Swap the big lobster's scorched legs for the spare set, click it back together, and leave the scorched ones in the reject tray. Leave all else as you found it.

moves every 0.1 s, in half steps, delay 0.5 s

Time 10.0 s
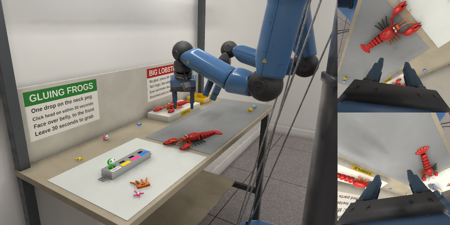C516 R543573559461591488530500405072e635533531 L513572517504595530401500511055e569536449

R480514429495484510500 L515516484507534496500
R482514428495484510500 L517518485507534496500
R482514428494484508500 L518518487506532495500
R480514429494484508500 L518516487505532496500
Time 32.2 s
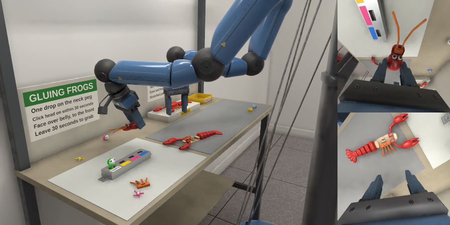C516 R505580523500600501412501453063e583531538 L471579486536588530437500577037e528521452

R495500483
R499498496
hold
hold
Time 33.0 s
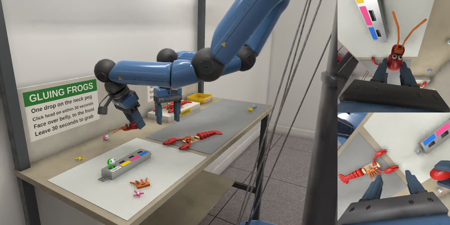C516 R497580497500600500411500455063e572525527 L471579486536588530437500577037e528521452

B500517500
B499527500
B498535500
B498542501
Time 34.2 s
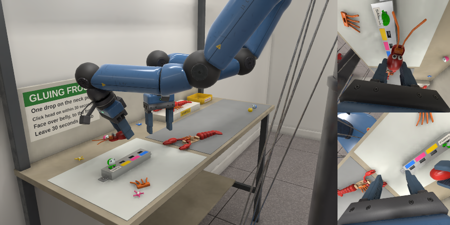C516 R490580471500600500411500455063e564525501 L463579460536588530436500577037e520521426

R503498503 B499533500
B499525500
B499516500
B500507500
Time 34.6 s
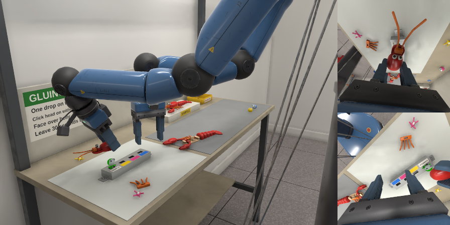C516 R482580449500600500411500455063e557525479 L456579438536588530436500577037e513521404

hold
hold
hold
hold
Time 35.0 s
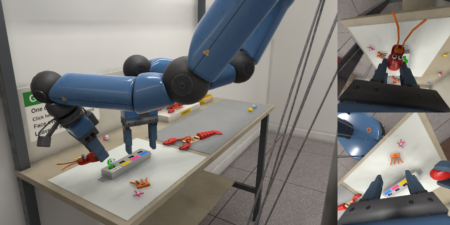C516 R478580434500600500411500455063e552525464 L452579423536588530436500577037e509521389

hold
R500510497
R500522500
R503540503
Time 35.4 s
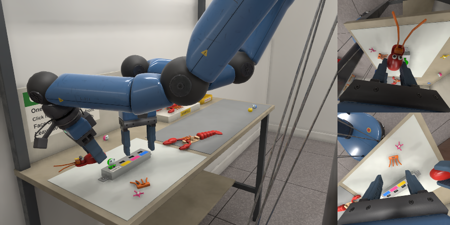C516 R478580433500600500411500455063e552525463 L451579422536588530436500577037e508521388

R503556503
R503564500
R502560499
R502546499
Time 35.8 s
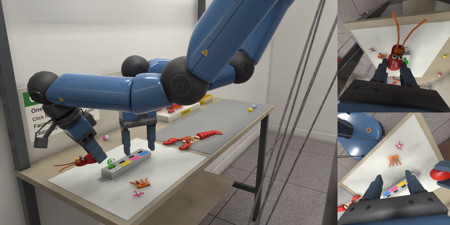C516 R478581433500600500411500455063e552525463 L451579422536588530436500577037e508521388

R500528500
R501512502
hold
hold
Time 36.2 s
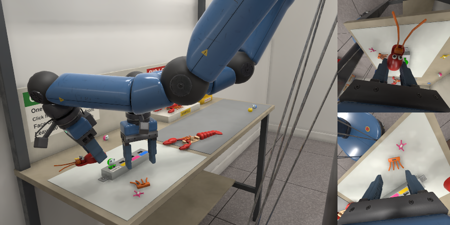C516 R478593433500600500411500455063e552525463 L451579422536588530436500577037e508521388

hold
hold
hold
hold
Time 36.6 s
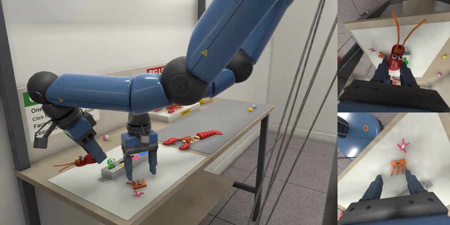C516 R478600433500600500411500455063e551525462 L451579422536588530436500577037e508521388

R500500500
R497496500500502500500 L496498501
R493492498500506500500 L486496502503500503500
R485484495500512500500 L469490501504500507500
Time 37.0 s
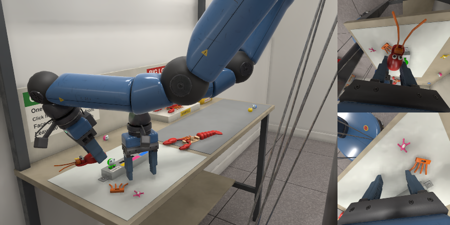C516 R478600433500600500411500455063e551525462 L451579422536588530436500577037e508521388

R476474494500520500500 L452486500505500509500
R469472492500526500500 L442484500506500510500
R465478491500528500500 L439482503508500512500
R461482489500528500500 L447484504506500510500
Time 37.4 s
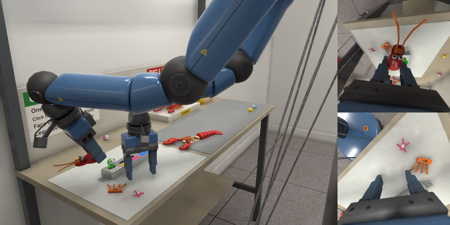C516 R478599433500600500410500456063e551525462 L451579422536588530436500577037e508521388

R460488490500526500500 L463490500504500507500
R465494491500522500500 L479494500
R476498494500516500500 L493496501501500502500
R486498496500508500500 L500498500
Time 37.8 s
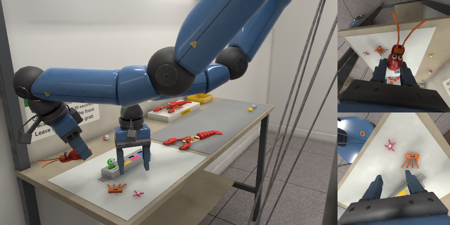C516 R472594431500600500404500471063e546522461 L440576422530589534437492577037e502517388

R494498500500504500500
hold
hold
hold
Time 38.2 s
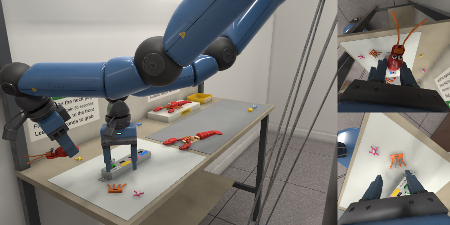C516 R464592429500600500401500489063e537514457 L432574422526589537437487577037e496512388

hold
hold
L501498502
hold
hold
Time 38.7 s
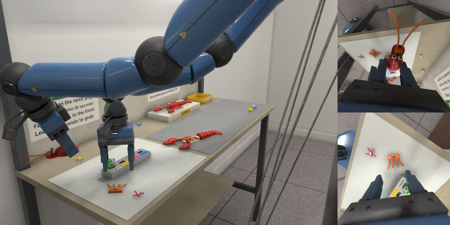C516 R463592429500600500400500492063e534512457 L433574422526589537437487577037e496512387

hold
R502504499 L500504500
R502516499e501516502 L500516500e498514501
R500524500e501530502 L500524500e500528500
R501524502e501532502 L500524500e500530500
R498512501e501516502 L498512501e500514500
hold
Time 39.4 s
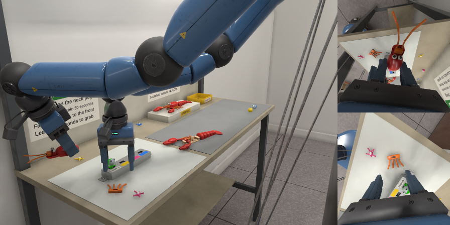C516 R463592429500600500400500492063e534512457 L433574422526589537437487577037e496512388

hold
hold
hold
R497506497500500500497
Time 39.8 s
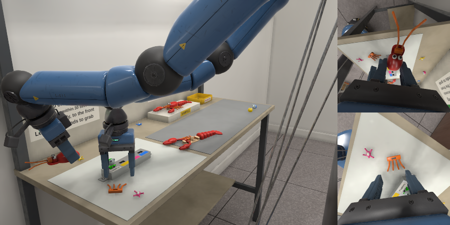C516 R463597429500600500400500492063e535517457 L433579422526589537437487577037e496516388

R493512495
R492516494
R492518494
R495518497
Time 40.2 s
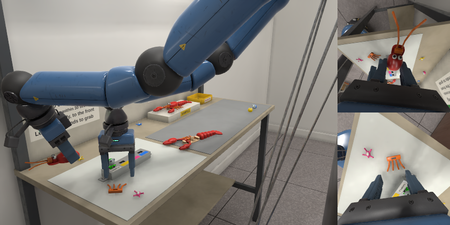C516 R463597429500600500400500492063e535517457 L433579423526589537437486577037e496517388

R499516498
R501514502
R501510502
R500504500
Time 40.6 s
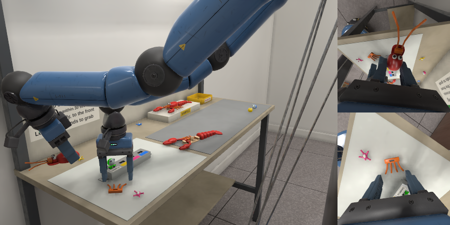C516 R461600428500600500400500492060e532514455 L433579423526589537437487577037e496517388

hold
hold
R500504500500500500491
hold
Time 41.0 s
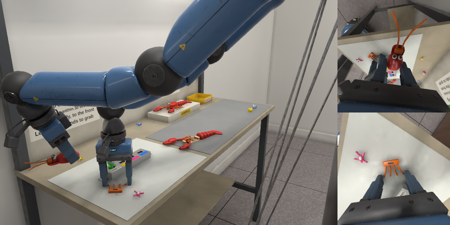C516 R461604428500600500400500492059e528509454 L433579423526589537437487577037e496517388

R503504500
hold
hold
hold
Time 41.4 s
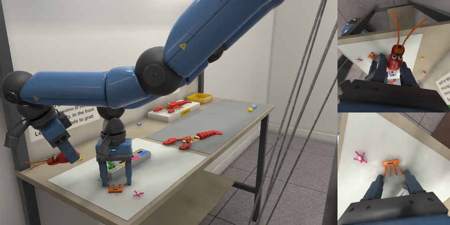C516 R461604428500600500400500492059e527508454 L433579423526589537437487577037e496517388

hold
hold
R503498500
R503490500
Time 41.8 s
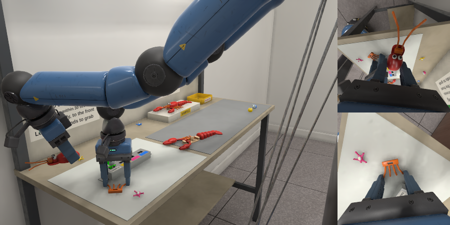C516 R461604428500600500400500492053e527508454 L433579423526589537437487577037e496517388

R500478500
R501470502500498500500
R504464505500492500500
R507464505500486500500
R509466508500476500500
R512466511500468500500
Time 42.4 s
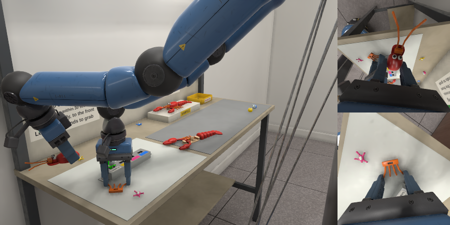C516 R461603428500600500400500492053e529511454 L433579423526589537437487577037e496517388

R513464512500466500500
R515464514500464500500
R515466514500464500500
R513466512500464500500
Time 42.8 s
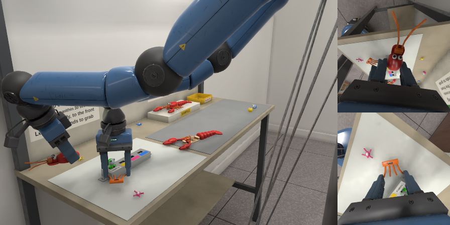C516 R462596428500600500401500486053e534516456 L433579423526589537437487577037e496517388

R515470514502464499500
R517474517502466499500
R521484521499466498500
R524492524499466498500
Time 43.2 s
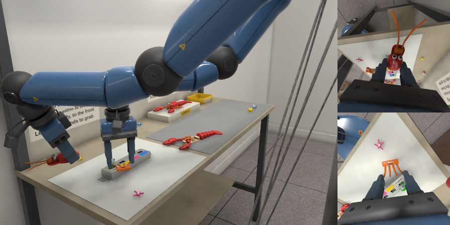C516 R464588431499600500408499461053e539522459 L433579423526589537437487577037e496517388

R527498527502464499500
R528500529502464499500
R528500529500464500500
R529500527500464500500
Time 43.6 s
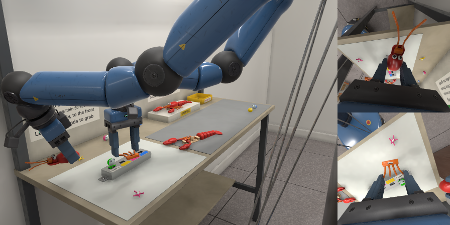C516 R468581434500600500422500438053e543525461 L433579423526589537437487577037e496517388

R529500527500464500500
R528500529500464500500
R528500529500464500500
R529500527500464500500
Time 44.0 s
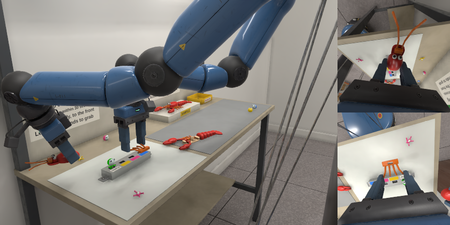C516 R473580440500600500442500419053e549529465 L433579423526589537437487577037e496517388

R531500529502464499500
R528500529502464499500
R528500529500464500500
R529500527500464500500
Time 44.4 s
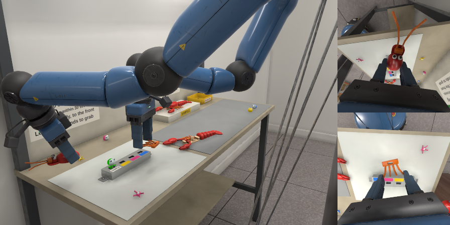C516 R480580447500600499467499406053e556533469 L433579423526589537437487577037e496517388

R529500527500464500500
R528500529500464500500
R528500529500464500500
R529500527500464500500
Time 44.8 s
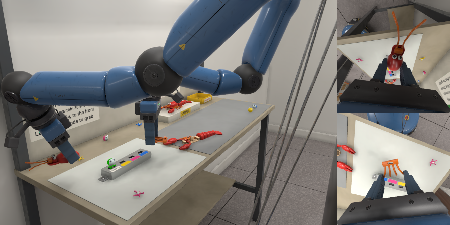C516 R486580453500600500494500400053e562536472 L433579423526589537437487577037e496517388

R529500527502464499500
R528500529502464499500
R528498529500464500500
R529500527500464500500
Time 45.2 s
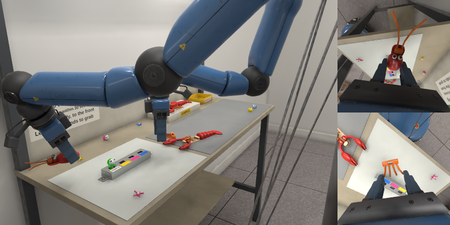C516 R492580459500600499522499402053e569538475 L433579423526589537437487577037e496517388

R529500527500462500500
R529500530500462500500
R528500529500464500500
R529500527502464499500
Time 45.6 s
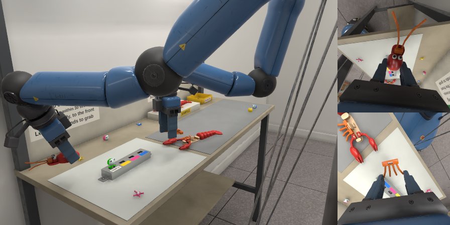C516 R498580466500600500548500412053e575540477 L433579423526589537437487577037e496517388

R529500527502464499500
R528498529500464500500
R528500529500464500500
R528500529501464502500
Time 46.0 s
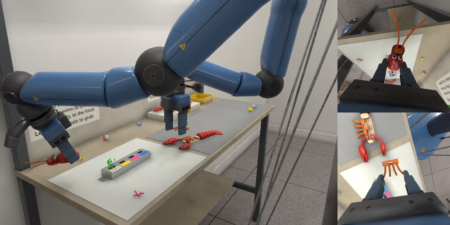C516 R505580472500600499571500430053e582541478 L433579423526589537437487577037e496517388

R529500527500464500500
R529498527500464500500
R528498529500464500500
R527502527502464499500
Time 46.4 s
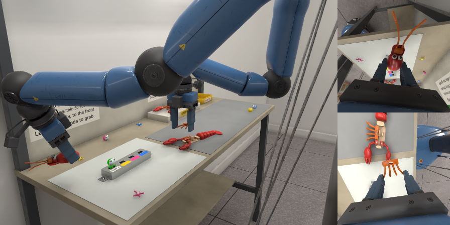C516 R511580478501600500588499452053e588541479 L433579423526589537437487577037e496517388

R527506524502464499500
R524510521500466500500
R519520518500466500500
R513528515501464502500
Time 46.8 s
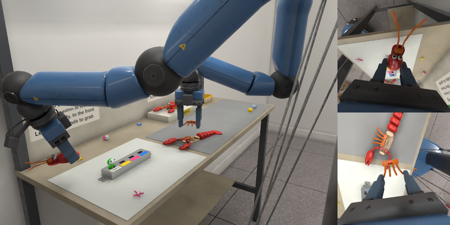C516 R517580485500600500598500478053e595541479 L433579423526589537437487577037e496517388

R513534512500464500500
R512536511500464500500
R511536512500464500500
R513534512500464500500
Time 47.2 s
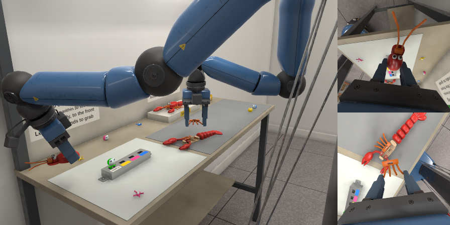C516 R523581490500600500600500505053e600541478 L433579423526589537437487577037e496517388

R513534512501466502500
R512532511501468502500
R509524508500474500500
R505514506500484500500
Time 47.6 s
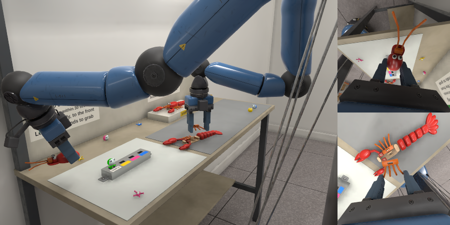C516 R526589493500600500595500533053e603541477 L433579423526589537437487577037e496517388

R503506503500492500500
R500502500
hold
hold
